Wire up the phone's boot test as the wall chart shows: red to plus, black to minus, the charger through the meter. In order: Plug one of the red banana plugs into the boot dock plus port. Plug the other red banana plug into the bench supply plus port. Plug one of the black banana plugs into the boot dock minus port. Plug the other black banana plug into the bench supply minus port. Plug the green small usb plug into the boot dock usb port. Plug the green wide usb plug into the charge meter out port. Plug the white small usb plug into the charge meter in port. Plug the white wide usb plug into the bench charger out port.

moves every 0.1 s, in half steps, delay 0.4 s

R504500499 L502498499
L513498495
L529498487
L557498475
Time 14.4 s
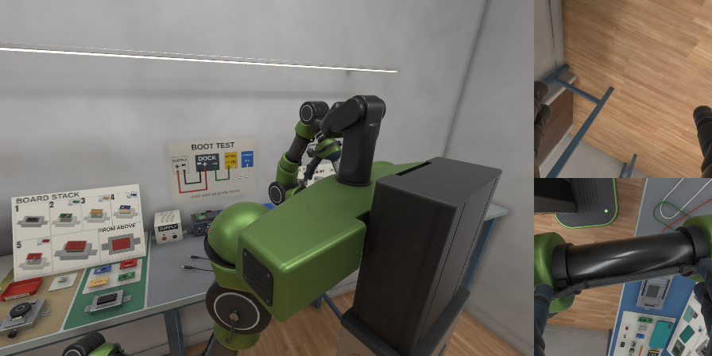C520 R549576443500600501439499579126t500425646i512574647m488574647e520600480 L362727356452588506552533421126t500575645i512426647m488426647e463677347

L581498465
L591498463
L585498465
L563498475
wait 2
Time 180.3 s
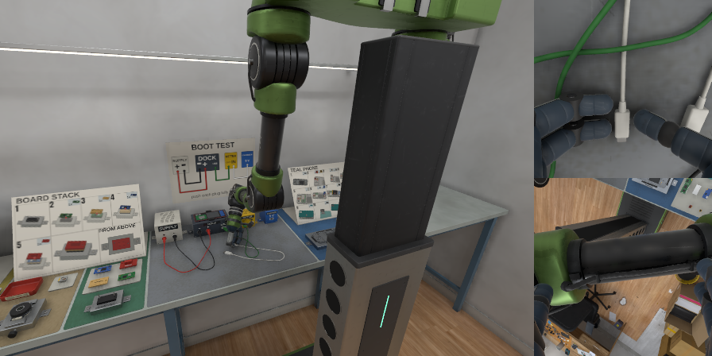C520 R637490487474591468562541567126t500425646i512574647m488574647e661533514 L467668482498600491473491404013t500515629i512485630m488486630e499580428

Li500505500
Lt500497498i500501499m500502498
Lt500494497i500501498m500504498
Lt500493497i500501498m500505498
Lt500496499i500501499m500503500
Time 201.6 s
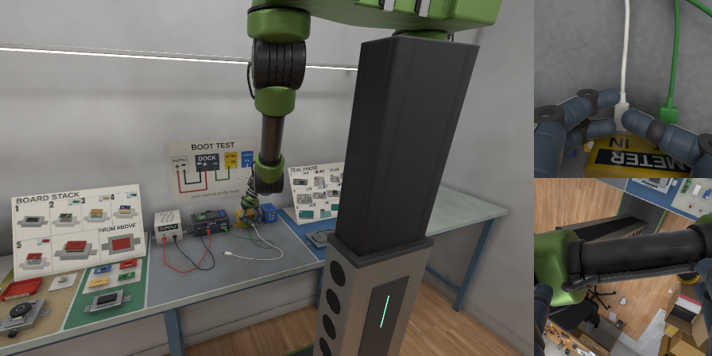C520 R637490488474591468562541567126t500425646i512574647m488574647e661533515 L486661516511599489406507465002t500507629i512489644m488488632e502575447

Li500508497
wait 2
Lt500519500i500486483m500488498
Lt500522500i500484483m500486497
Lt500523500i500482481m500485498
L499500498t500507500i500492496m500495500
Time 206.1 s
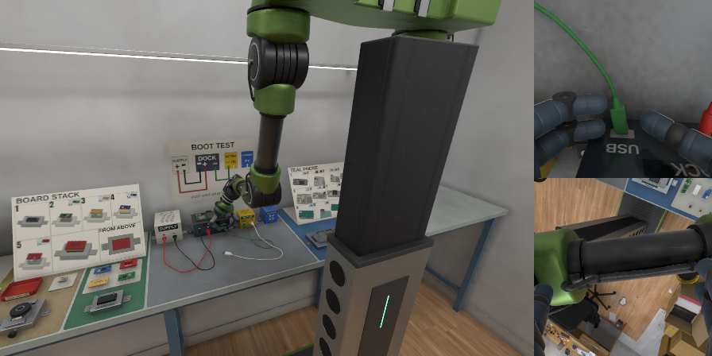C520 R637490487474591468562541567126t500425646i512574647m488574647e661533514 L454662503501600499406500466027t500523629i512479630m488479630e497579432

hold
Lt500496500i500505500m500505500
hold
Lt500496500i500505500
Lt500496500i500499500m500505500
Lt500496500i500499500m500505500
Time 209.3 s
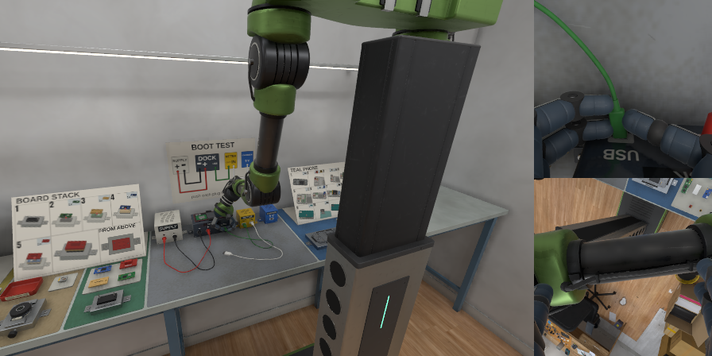C520 R637490487474591468562541567126t500425646i512574647m488574647e661533514 L453663503501600499406500466006t500508628i512484630m488486631e497579433

L490496508
hold
hold
hold
L493496511
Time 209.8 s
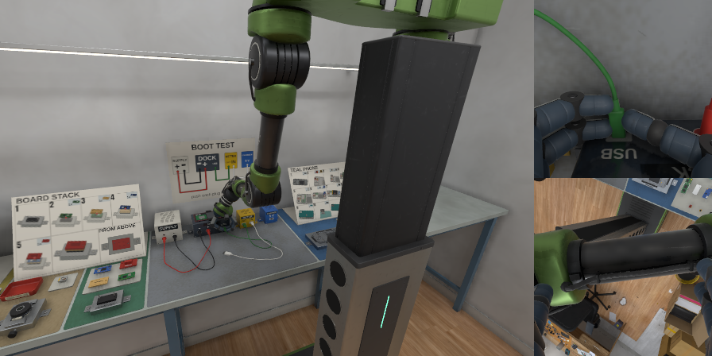C520 R637490487474591468562541567126t500425646i512574647m488574647e661533515 L452663503500600499403500475006t500507628i512484630m488485631e497579432

hold
L492496513
hold
L492496513
hold
hold
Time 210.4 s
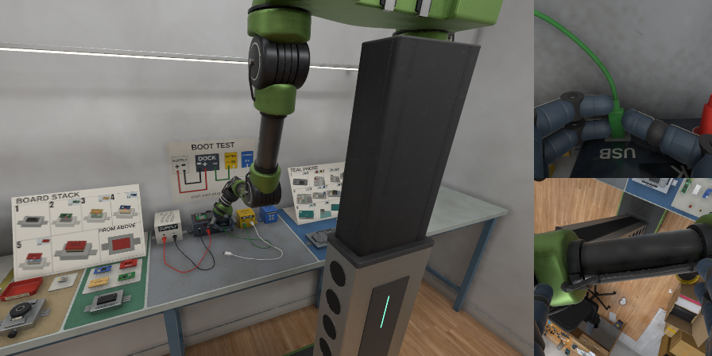C520 R637490487474591468562541567126t500425646i512574647m488574647e661533515 L452663503500600499403500475006t500507628i512484630m488485631e497579432

L496496506
L498496501
L499496496
L500496494
hold
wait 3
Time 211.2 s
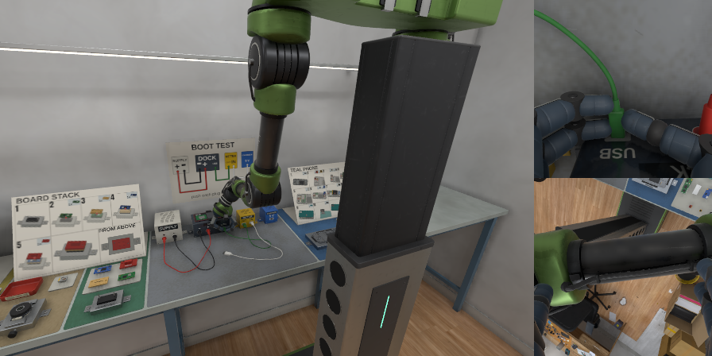C520 R637490487474591468562541567126t500425646i512574647m488574647e661533515 L452663503500600499403500476006t500507628i512484630m488485631e497579431

Lt500497497i500504498m500506496
Lt500505500i500500499m500501498
Lt500511501i500497501m500497499
Lt500511501
Li500497501m500497500
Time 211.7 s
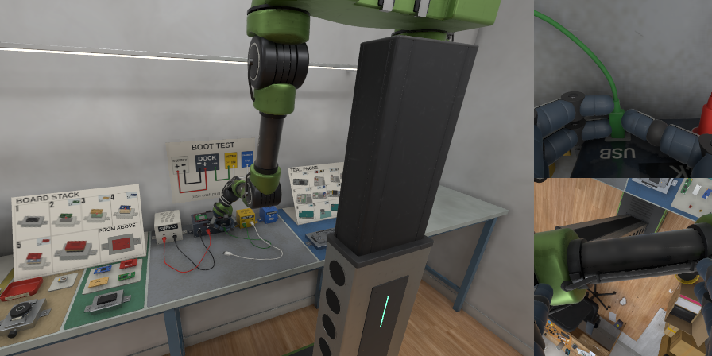C520 R637490487474591468562541567126t500425646i512574647m488574647e662533514 L452663503500600499403500475006t500508628i512485630m488485631e498579431

hold
Lm500499500
hold
L501490496m500501500
L502480493
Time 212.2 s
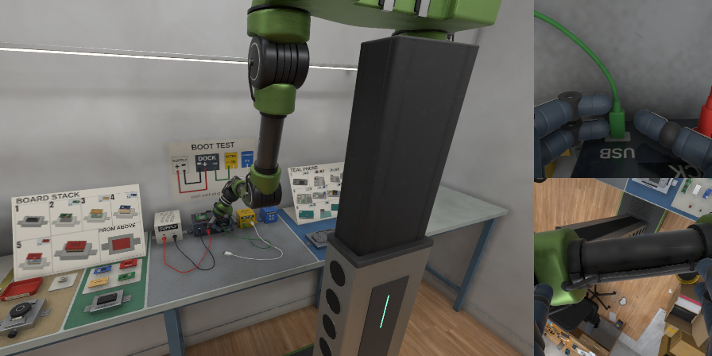C520 R637490487474591468562541567126t500425646i512574647m488574647e662533514 L452663503500600499403500475020t500519629i512482631m488481631e498579430

L504466488
L505458485
L505456483
L503462486
L502474489
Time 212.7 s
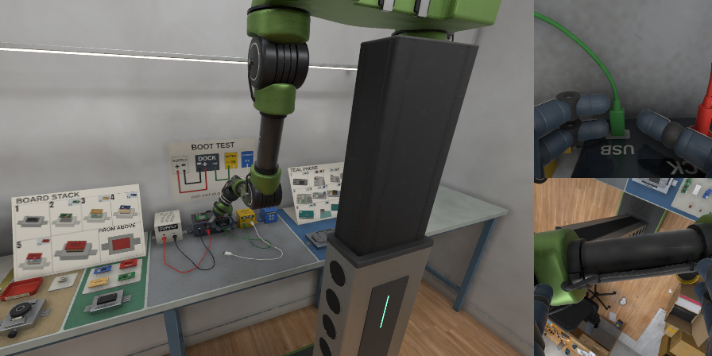C520 R637490487474591468562541567126t500425646i512574647m488574647e662533514 L453660502500600500403500475021t500520629i512481631m488482631e498580429

hold
hold
hold
hold
L506498468504478492500m500499500
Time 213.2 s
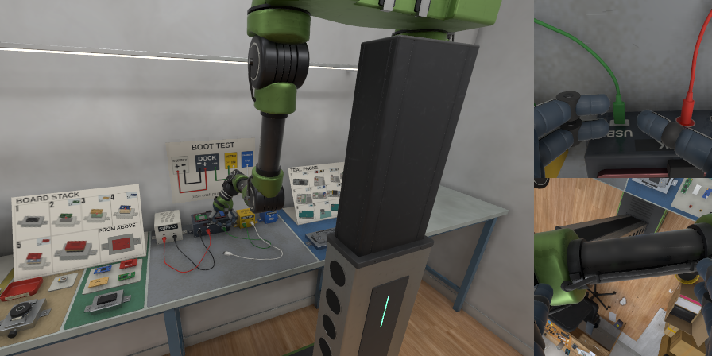C520 R637490487474591468562541567126t500425646i512574647m488574647e661533514 L454654500500600500403500475021t500520629i512481631m488482631e500580425

L515498435507454485500
L526500399511430477500
L533500378517414475500
L537502366520406474500
L539504365523406475500
L535508385520420480500
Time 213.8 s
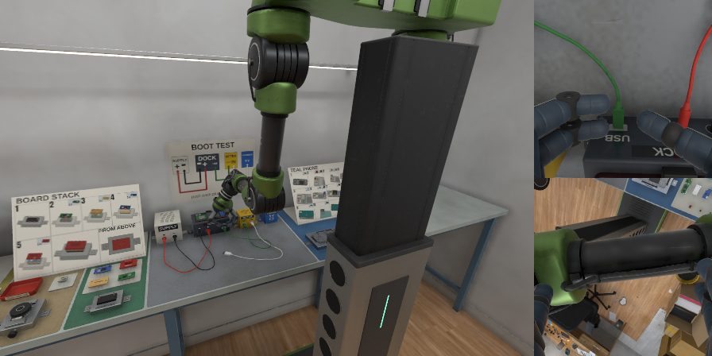C520 R637490488474591468562541567126t500425646i512574647m488574647e661533514 L455654495505600502408505462022t500520629i512481631m488481631e501581420

L528512411518438485500
L515514448512462492500
L505514473505480496500
L500510489
hold
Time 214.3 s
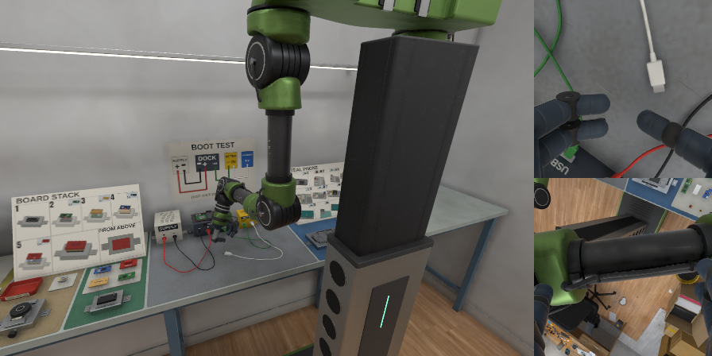C520 R637490487474591468562541567126t500425646i512574647m488574647e661533514 L462654471514596523448527419022t500520629i512481631m488481631e512581401

hold
hold
hold
hold
L501512497496496501500
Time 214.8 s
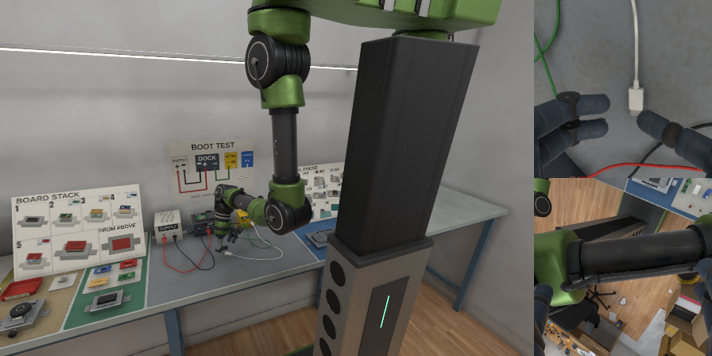C520 R637490488474591468562541567126t500425646i512574647m488574647e661533514 L464657466513595528459531414022t500520629i512481631m488481631e515580398

L501524496493492505500
L502534495489488506500
L502536495487488507500
L501536496
L501534496
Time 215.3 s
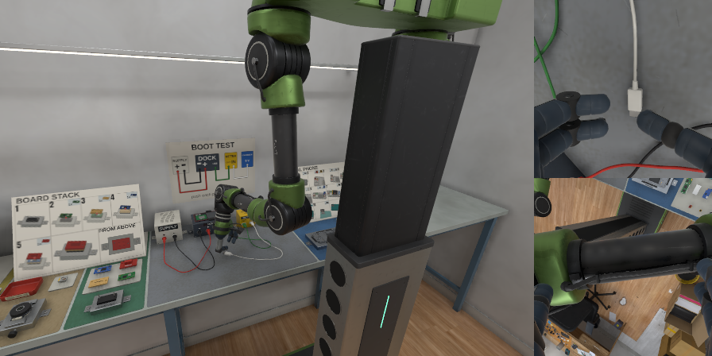C520 R637490487474591468562541567126t500425646i512574647m488574647e661533514 L464657466513596527460530413022t500520629i512481631m488481631e514580399

L501526496
L499520498
L499512498
L497508499
hold
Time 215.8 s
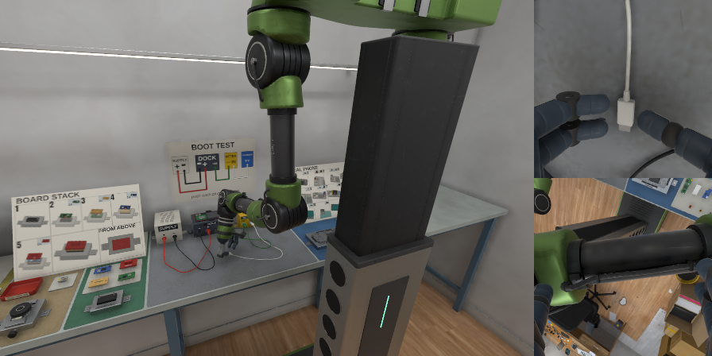C520 R637490487474591468562541567126t500425646i512574647m488574647e661533514 L464665465508597521464523410022t500520629i512481631m488481631e512581401

hold
hold
L499502498t500496501i500505500m500505500
L499504498
Lt500496500i500505500m500505500
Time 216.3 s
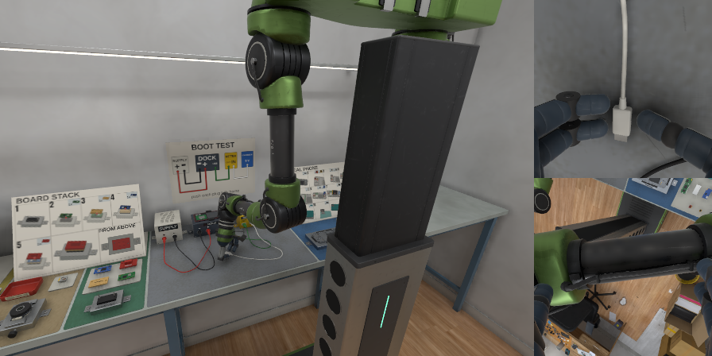C520 R637490487474591468562541567126t500425646i512574647m488574647e661533514 L464667465508597521464523409021t500520629i512481631m488481631e512581401

Lt500495500i500505500m500505500
Lt500495500i500505500m500501500
Li500505500
Lt500501500i500505500m500499500
Li500505500
Lt500497498i500502498m500502499
Lt500495498i500502498m500503499
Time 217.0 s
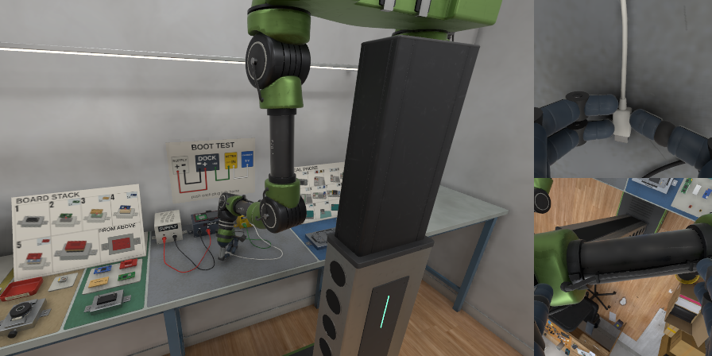C520 R637490487474591468562541567126t500425646i512574647m488574647e661533514 L464667465508597521464523410008t500513629i512489631m488486631e512581401

Lt500494498
Li500503498m500504499
Li500504497
Li500505497m500505498
hold
